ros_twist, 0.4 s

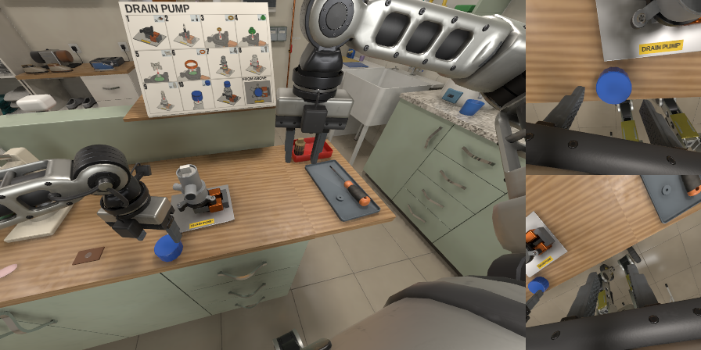R 353 -196 252, 0 0 -100, -41 -91 0, 40. L 386 133 81, 0 1 -100, -40 -92 0, 77. Base. Head -20 44. Camera 117 -28 468, 68 -25 -69, -34 -94 0

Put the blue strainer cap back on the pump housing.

right_twist: {linear: {x: 0.000, y: 0.000, z: 0.000}, angular: {x: 0.00, y: 0.00, z: 0.00}}
right_gripper: {position: 0.040}
left_twist: {linear: {x: 0.001, y: 0.000, z: -0.087}, angular: {x: 0.00, y: 0.00, z: 0.00}}
left_gripper: {position: 0.077}
cmd_vel: {linear: {x: 0.000, y: 0.000}, angular: {z: 0.000}}
head: {pan: 0.00, tilt: 0.00}
